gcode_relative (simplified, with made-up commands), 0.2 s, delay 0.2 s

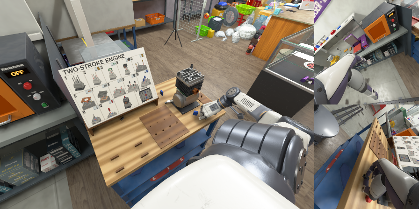R 291 -630 0, 32 -12 -94, 35 94 0, 2, tips 17 34 106, 18 58 108, 7 44 66, -10 40 59, -21 40 53. L 394 467 515, 0 0 -100, -100 0 0, 96, tips 15 12 123, 21 -106 124, 4 -106 125, -13 -107 122, -28 -104 102. Base. Head -44 47. Camera 107 -55 686, 49 -48 -73, -70 -72 0

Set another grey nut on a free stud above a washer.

T1 G91 G1 X0.0 Y-0.1 Z5.8 A0.0 B0.0 C0.0 S0.0
T1 M100 (ring) -0.9 1.9 -0.9
